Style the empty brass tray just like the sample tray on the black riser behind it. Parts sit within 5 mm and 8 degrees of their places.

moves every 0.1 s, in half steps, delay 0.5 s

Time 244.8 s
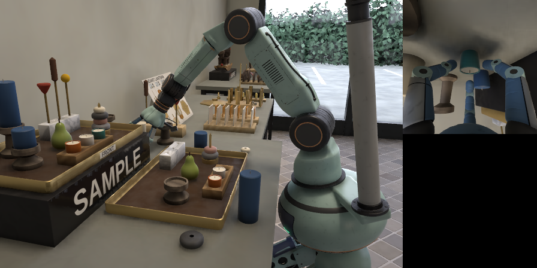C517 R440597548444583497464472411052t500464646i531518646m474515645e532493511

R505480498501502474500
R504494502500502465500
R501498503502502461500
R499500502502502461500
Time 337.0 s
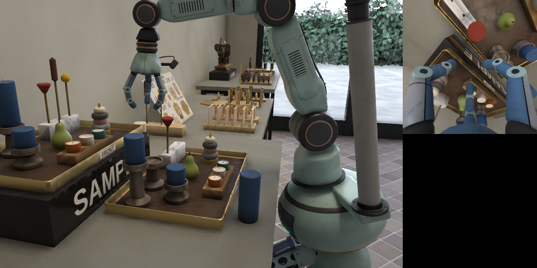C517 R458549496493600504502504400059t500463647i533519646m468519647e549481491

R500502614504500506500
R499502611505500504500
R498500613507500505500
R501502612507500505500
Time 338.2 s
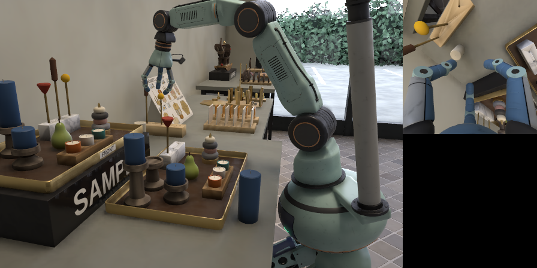C517 R457550569482598510502511401059t500463647i533519646m468519647e539488512

R500500529
hold
hold
hold
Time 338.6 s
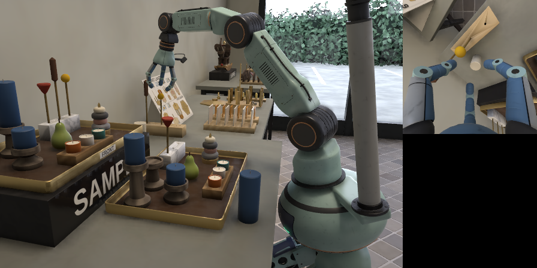C517 R457550593479597512502512401059t500463647i533519646m468519647e533497526

hold
R496516498t500506500i496497501m504497500
R495534498i492495501
R496544498498500499500t500506500i496498500m505497500
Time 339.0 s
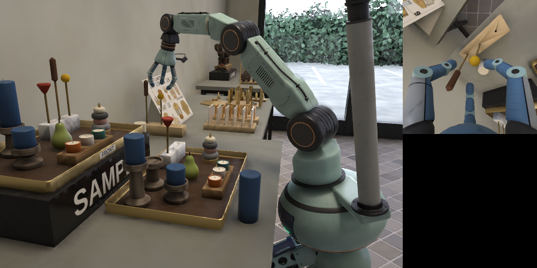C517 R457550601479597513501513401059t500463647i533519646m468519647e531502532

R499544497t500504500i495497500m505498500
R500538500t500503499i497498499m503499499
R500526500t500507498i491495498m507496498
R500514500t500501500i499499500m502499500
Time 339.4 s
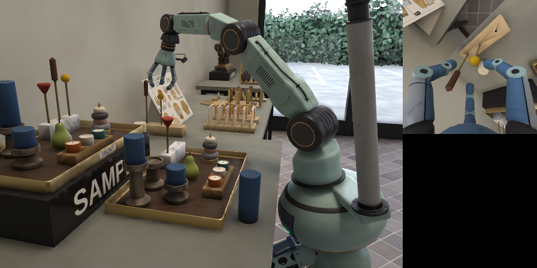C517 R457551601478597513501513401057t500465647i532519646m468518647e531501532

Rt500499501
Rt500497501
hold
Rt500505500i496498500m504498500
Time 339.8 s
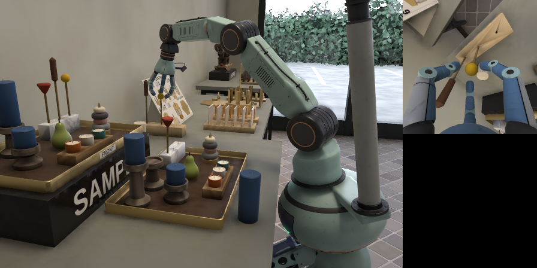C517 R456560601479597512501513401043t500471647i526515647m474515647e531502531

hold
Rt500505500i495498500m504497500
Rt500505500i496498500m504497500
Rt500504500i496497500m504497500
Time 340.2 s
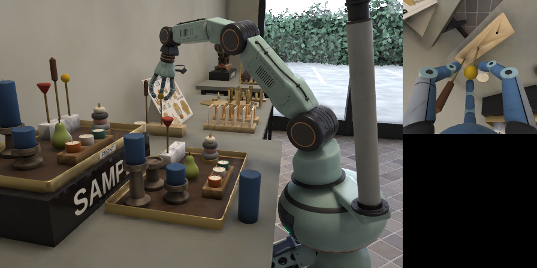C517 R456562600479597512501513401040t500472647i524514647m476514646e531502531

Rt500502499i498498499m502499499
Rt500505498i494496497m506497497
Rt500508496i490494495m510495495
Rt500509496i489494495m510494495
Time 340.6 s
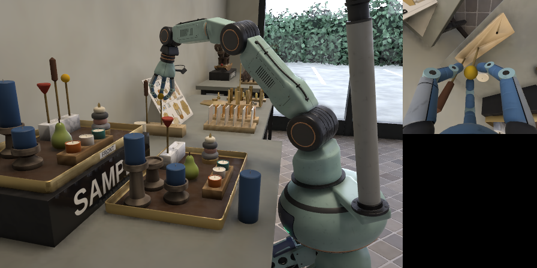C517 R456562601479597512501513401030t500478647i520512647m480512646e531502531

Rt500508497
Rm509494496
hold
hold
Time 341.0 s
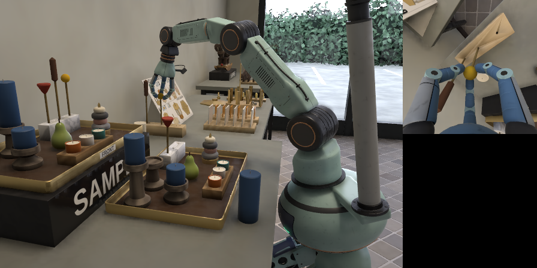C517 R456562601479597512501513401024t500481646i517510646m483510646e531502531

R500484500
R500468500
R500460500
R501462498
R501460498
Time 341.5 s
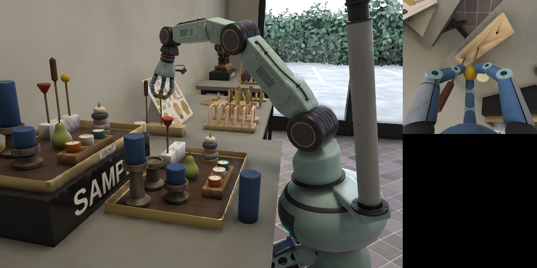C517 R456562601479597512501513401022t500482646i517510646m483510646e531502531

R503458493
R509458469
R517460442
R524470417
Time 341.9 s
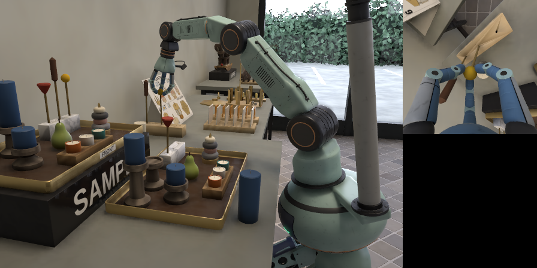C517 R456557601479597512501513401022t500482646i517510646m483510646e531502531

R528482403
R531490396
R531492396
R530492397
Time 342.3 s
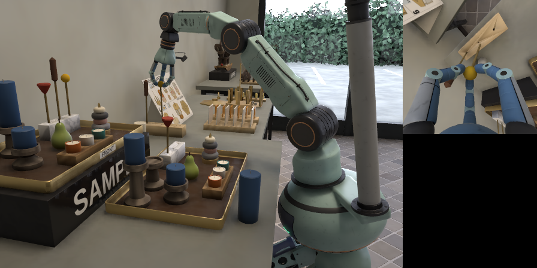C517 R457548598479597512501513401022t500481646i517510646m483509646e532500530

R529492395
R529492395497500501500
R529494399
R530494397
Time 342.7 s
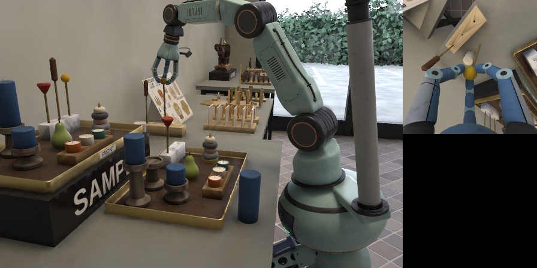C517 R463543578478597513501513401022t500481646i517510646m483509646e542487513

R528494398
R529502401
R526514413
R518528440
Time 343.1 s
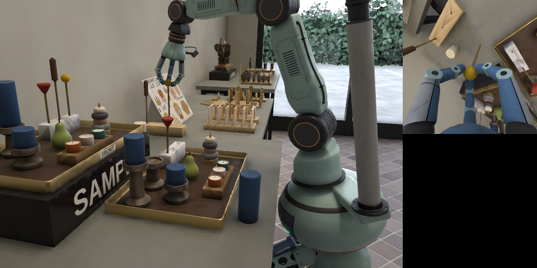C517 R470542555478597512501513401022t500481646i517510646m483509646e555479498

R508536473
R501524492
R501508498
hold
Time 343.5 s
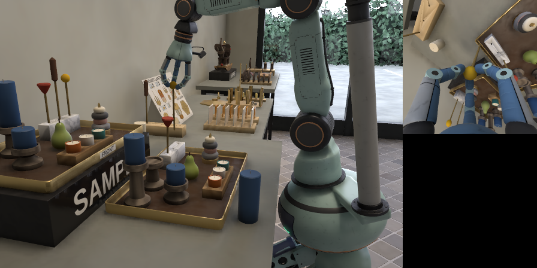C517 R476541533478597512501513401022t500481646i517510646m483509646e569475489

hold
hold
hold
hold
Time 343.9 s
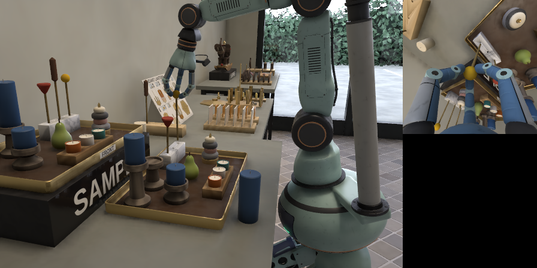C517 R478547525478597512501513401022t500481646i517510646m483509646e573475488

R498508504
R499514508
R499510506
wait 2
R501504498
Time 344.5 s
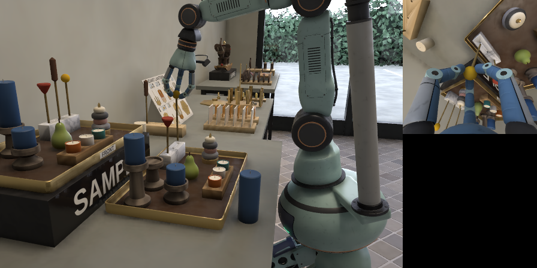C517 R479547525478597512501512401022t500481646i517510646m483509646e573475488

R501508498
R500512500
R500512500
R500508500
hold
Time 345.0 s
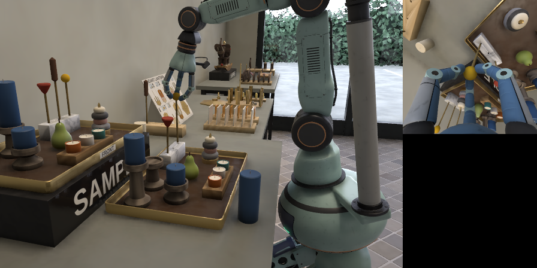C517 R478549526478597512501512401022t500481646i517510646m483509646e572475488

hold
R503510497503500503500
R505520493505500504500
R504530495
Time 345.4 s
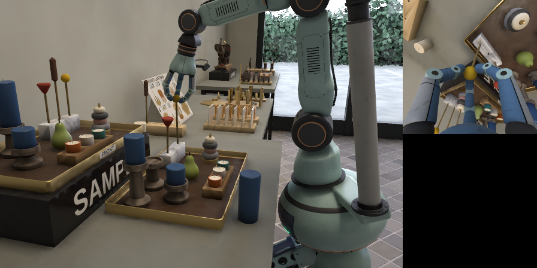C517 R478551526478597512501512401022t500481646i517510646m483509646e572475488

R503536499
R502528496502500501500
R503516493504500502500
R503508493504500502500
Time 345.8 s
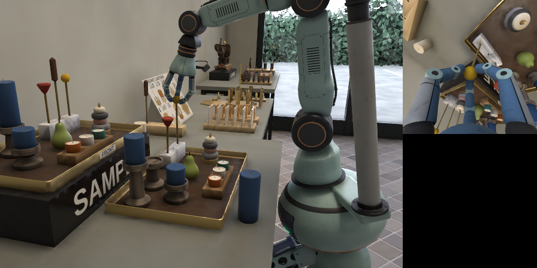C517 R479552525477597512501513401022t500481646i517510646m483509646e573475488

hold
hold
hold
R504500495t500504498i495498498m505498498
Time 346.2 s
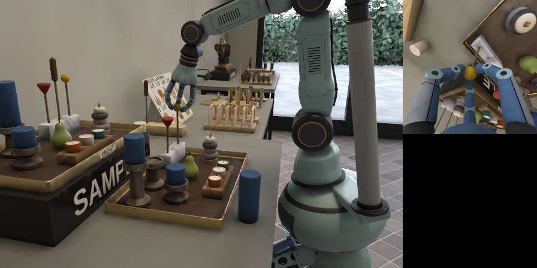C517 R479559525476596514501515401022t500481646i517510646m483509646e573475488

R506500492t500499500i499500500m501500500
R503500493t500498500i502501500m498501500
Rt500496500i503502500m496502500
Rt500494500i505503500m495503500
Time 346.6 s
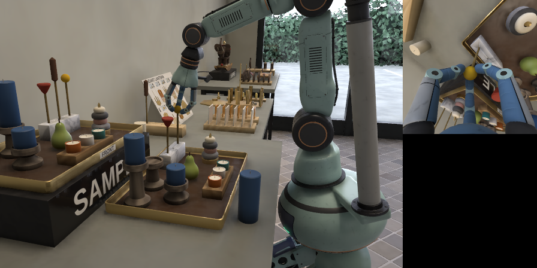C517 R480560524475596516501517401022t500481646i517510646m483509646e574474488

Rt500493500i505503500
Rt500496500
hold
hold
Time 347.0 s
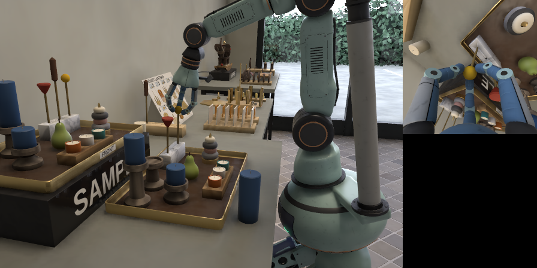C517 R480560523475596516501517401026t500479646i518510646m481510646e575474488

R500474500t500494500i506503500m494504500
R502450495t500489500i510506500m490506500
R515442472498500499500
R526450446497500497500
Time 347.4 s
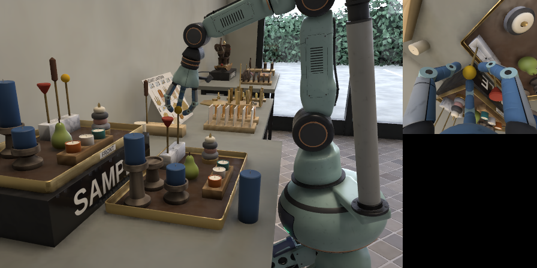C517 R480560523475596516501516401037t500473646i523513646m477513646e575474488

R537476422498500495500
R543506408496500494500
R546520400494500493500
R547524398493498490500
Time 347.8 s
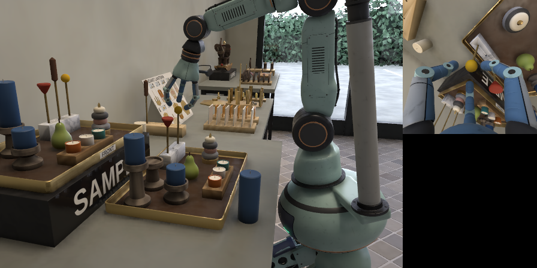C517 R481553521475596516501516401053t500465646i529517646m470517646e577474487

R547524398493498490500
R547526398493500490500
R547526398493500490500
R547526398491500490500
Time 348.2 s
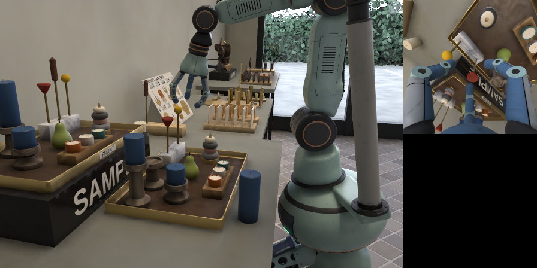C517 R489550504478597514501515401060t500462646i533519646m467519646e587474488

R546524400491500490500
R547526398492500488500
R548526397492500488500
R547526398491500490500
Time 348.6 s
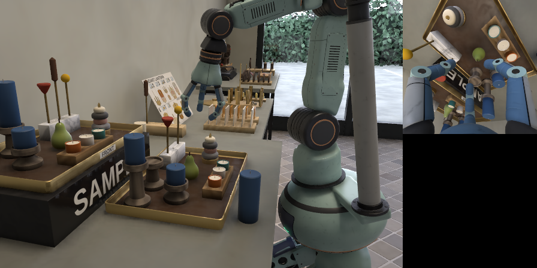C517 R500555482484598511502511401060t500462646i533519646m467519646e592474496

R547526398493500490500
R547526398493498490500
R547526398493498490500
R544524406494500493500
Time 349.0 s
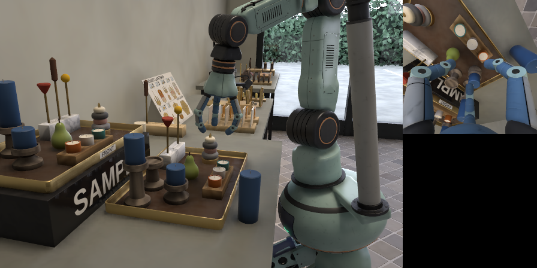C517 R510560461491599507502507400060t500462646i533519646m467519646e586474503

R533518425495500496500
R524514447495500496500
R514508473
hold
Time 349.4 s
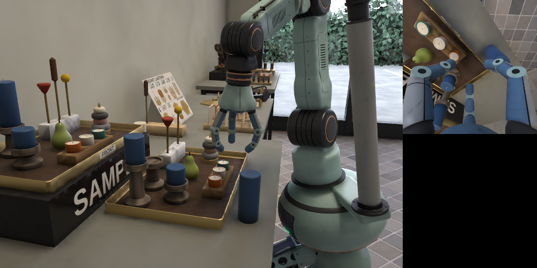C517 R520565439497600503503503400060t500462646i533519646m467519646e576475502

R501500498
hold
hold
hold
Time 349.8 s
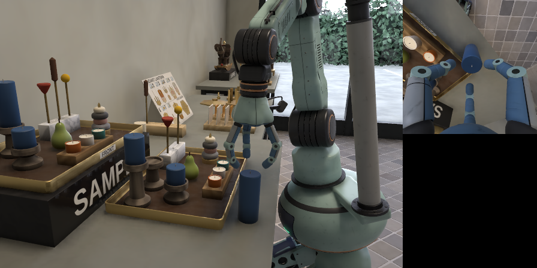C517 R527568425500600501503501400060t500462646i533519646m467519646e568475496

R498516504
R498532505
R500538504
R502538501
R500532500
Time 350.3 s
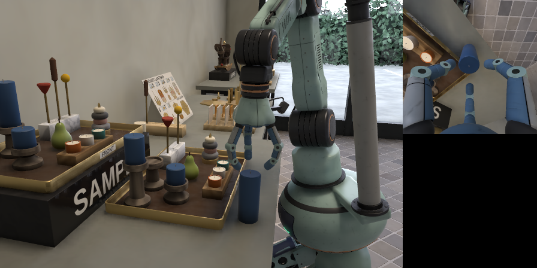C517 R527568425500600500503500400060t500462646i533519646m467519646e568475495

R500524500
R500512500
R500504500
hold
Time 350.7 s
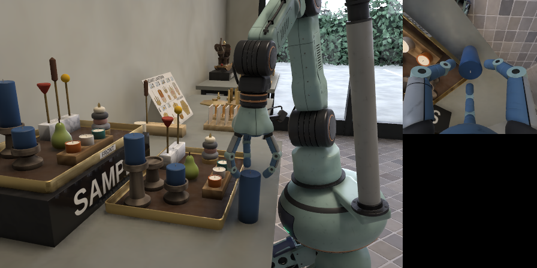C517 R527575425500600500503500400060t500462646i533519646m467519646e567475494

hold
Rt500504500i496498500m504498500
hold
Rt500504500i496498500m504498500
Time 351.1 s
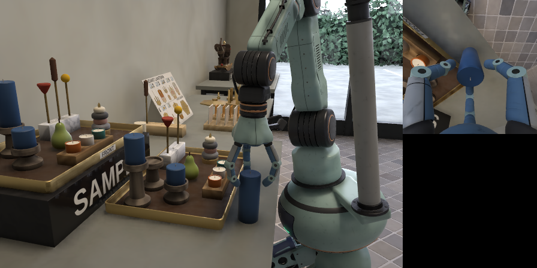C517 R527579425500600500503500400060t500462646i533519646m467519646e566476492

Rt500504500i497498500m504498500
Rt500504500i497498500m504498500
Rt500504500i497498500m504498500
Rt500504500i501500500m504498500
Rt500501500i499499500m501499500
Rt500505499i492495498m507496498
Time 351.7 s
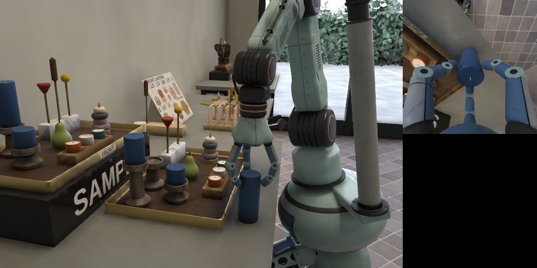C517 R527579425500600500503500400053t500466646i530518646m470517646e566476492

Rt500510497i485492495m513492495
Rt500513495i482490493m516490493
Ri484491493m516491493
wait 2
R500478500
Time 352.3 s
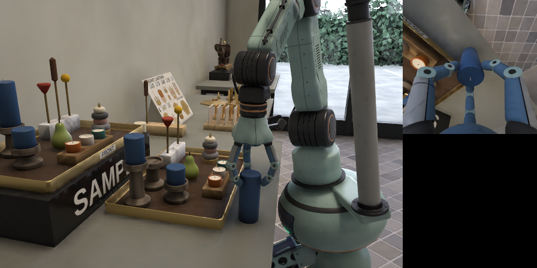C517 R527579425500600500503500400045t500470647i528516646m474515647e566476492

R498452504
R492428512
R483414523
R471420542
R459432558
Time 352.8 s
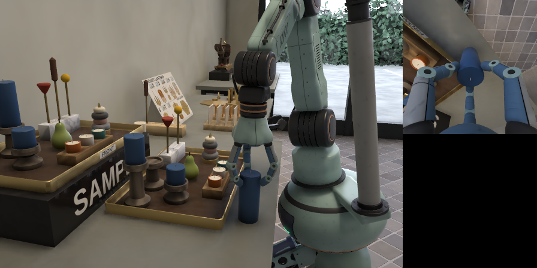C517 R527579425500600500503500400044t500471646i527516646m474515646e566476492

R449452569
R442470577
R437480579
R432484575
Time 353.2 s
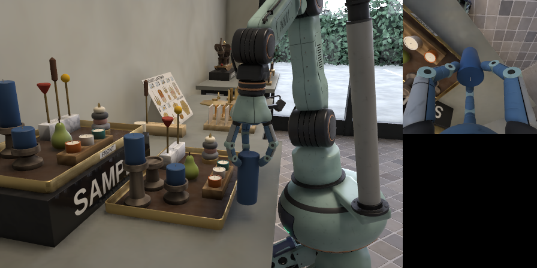C517 R525565428500600500503500400044t500471646i527516646m474515646e570475497

R422486566
R413488558
R405488547501502503500
R401486537
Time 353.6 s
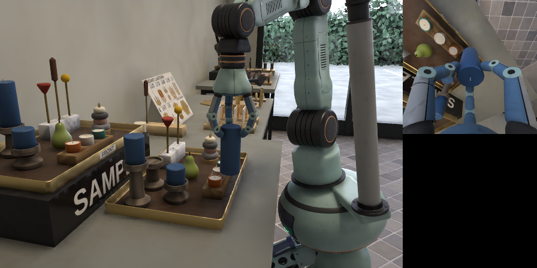C517 R515554442501600499503499400044t500471646i527516646m474515646e576475501

R398486527
R399490521
R404500519
R414512517
